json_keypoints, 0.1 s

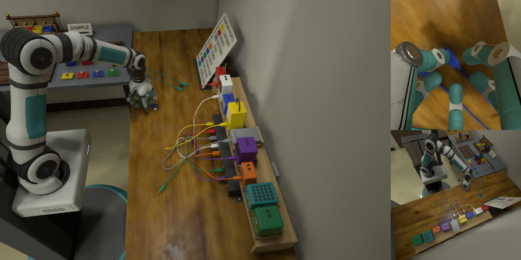R 390 384 31, 2 4 -100, -17 98 3, 35, tips 0 -25 147, 25 -8 147, 15 21 147, -15 21 147, -25 -8 147. Base. Camera 512 -505 906, 9 62 -78, 99 -13 1
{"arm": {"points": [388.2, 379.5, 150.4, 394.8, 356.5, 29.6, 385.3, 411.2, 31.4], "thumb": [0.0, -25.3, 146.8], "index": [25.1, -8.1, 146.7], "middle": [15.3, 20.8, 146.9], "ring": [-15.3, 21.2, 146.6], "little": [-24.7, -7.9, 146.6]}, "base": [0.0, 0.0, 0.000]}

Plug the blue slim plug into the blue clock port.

{"arm": {"points": [388.2, 380.4, 145.2, 394.8, 358.6, 24.4, 385.6, 411.0, 26.2], "thumb": [0.0, -24.9, 146.9], "index": [24.3, -8.0, 146.9], "middle": [14.8, 20.5, 147.0], "ring": [-14.6, 20.4, 146.9], "little": [-23.9, -7.9, 146.9]}, "base": [0.1, 0.0, 0.000]}
